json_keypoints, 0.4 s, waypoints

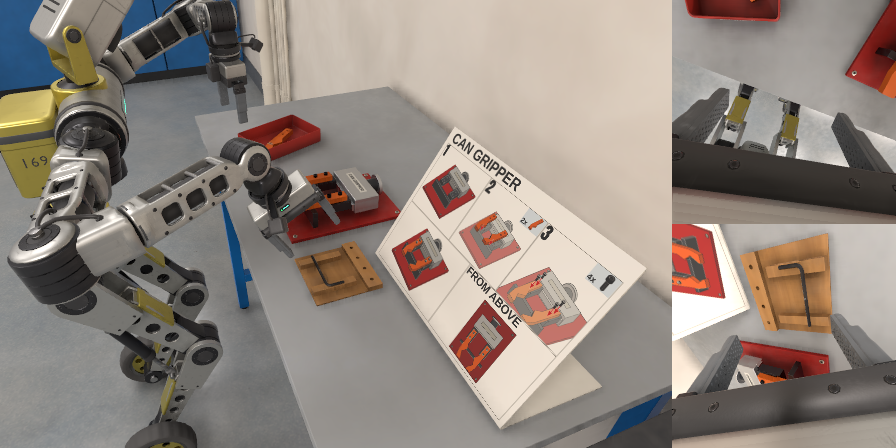R 388 -408 113, 49 5 -87, -87 0 -49, 94. L 346 30 187, 0 0 -100, 16 -99 0, 110. Base. Camera 181 -1073 657, 29 75 -60, 93 -36 0
{"right": {"points": [329.6, -414.8, 217.4, 438.1, -408.1, 141.1, 338.8, -408.7, 85.0]}, "left": {"points": [345.5, 29.9, 307.0, 356.3, -33.9, 186.9, 335.3, 94.2, 187.1]}, "base": [0.0, 0.0, 0.000]}

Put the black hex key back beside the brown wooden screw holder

{"right": {"points": [329.9, -415.2, 231.4, 445.4, -408.3, 159.1, 332.3, -409.1, 95.1]}, "left": {"points": [345.5, 30.0, 306.9, 356.3, -33.8, 186.8, 335.4, 94.3, 187.0]}, "base": [-0.2, 0.0, 0.000]}
